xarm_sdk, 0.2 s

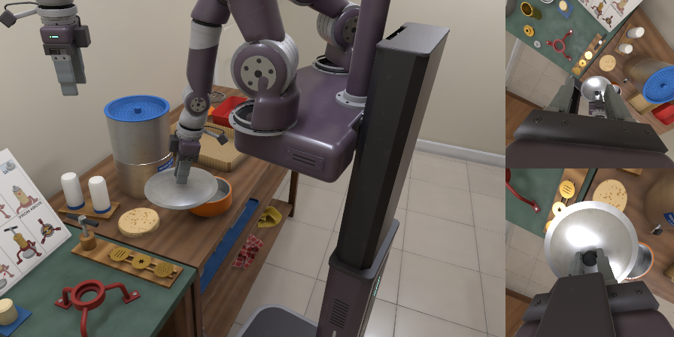R 342 127 980, 16 17 -97, 75 -66 0, 27. L 446 311 1272, 0 0 -100, 61 -79 0, 56. Base. Camera -269 782 1579, 43 -72 -54, -85 -53 3
right.set_servo_cartesian([341.9, 127.1, 979.7, 179.9, -13.5, 48.6])
right.set_gripper_position(244)
left.set_servo_cartesian([446.3, 311.2, 1272.1, 179.8, 0.1, 37.9])
left.set_gripper_position(506)
base.move(0.0, 0.0, 0.0)

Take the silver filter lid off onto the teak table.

right.set_servo_cartesian([325.4, 136.0, 927.4, 179.8, -13.9, 50.8])
right.set_gripper_position(190)
left.set_servo_cartesian([446.4, 311.3, 1272.2, 179.8, 0.1, 38.0])
